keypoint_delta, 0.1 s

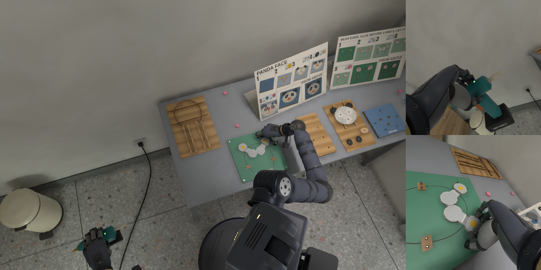R 308 1431 580, -7 99 -13, -90 -1 43, 24, tips 17 20 106, 17 73 107, 6 45 63, -10 43 56, -22 41 51. L -376 1128 84, -26 83 50, 38 56 -73, 35, tips 15 -25 124, 21 -74 126, 4 -75 125, -12 -75 121, -27 -70 109. Base. Camera 1440, -1 92 40, 100 1 0

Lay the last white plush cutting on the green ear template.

R500500500505500498497500502t499498500i500502500m500500500r500500500l500500500 L501499500493492510505508489t501459482i500525493m501511497r500505499l500501500 B500500500
